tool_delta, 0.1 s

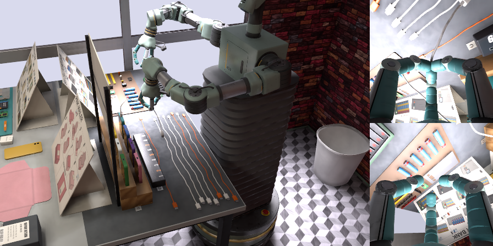R -196 898 1745, -28 93 -24, -71 -37 -60, 30, tips 0 -23 146, 19 11 146, -20 11 146. L -139 1006 1500, -9 99 11, 22 13 -97, 0, tips 0 7 133, 7 -4 133, -7 -4 133. Base. Camera 1116, 2 59 81, 100 -3 0

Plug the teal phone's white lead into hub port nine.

R500500500500500500499t500500500i500500500m500500500 L500496446507496487500t500491493i489507491m512506491 B500500500
